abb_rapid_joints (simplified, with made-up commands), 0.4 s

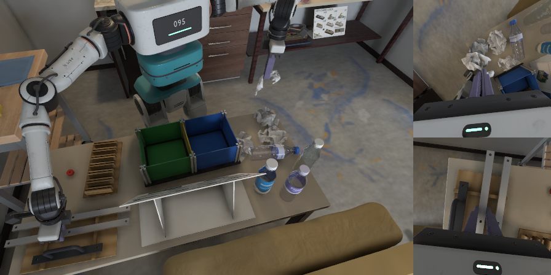R joints 79 63 -112 48 -90 67 -76, 425 -683 796, -12 -28 -95, -91 41 0, 21. L joints 103 58 -88 115 -78 98 -72, 398 251 1038, 0 -1 -100, 76 -65 0, 2. Torso joints 382. Base. Camera 892 -409 1616, -50 36 -79, 58 82 1
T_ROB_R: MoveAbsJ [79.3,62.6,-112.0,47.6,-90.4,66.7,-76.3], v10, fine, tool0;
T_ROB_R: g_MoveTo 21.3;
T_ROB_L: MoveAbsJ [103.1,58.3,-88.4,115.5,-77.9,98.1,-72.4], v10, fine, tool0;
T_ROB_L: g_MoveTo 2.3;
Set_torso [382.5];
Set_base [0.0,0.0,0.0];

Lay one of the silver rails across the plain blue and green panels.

T_ROB_R: MoveAbsJ [92.1,71.2,-110.4,59.8,-97.3,78.6,-74.6], v300, fine, tool0;
T_ROB_R: g_MoveTo 0.0;
T_ROB_L: g_MoveTo 0.0;
Set_base [0.1,0.0,0.0];
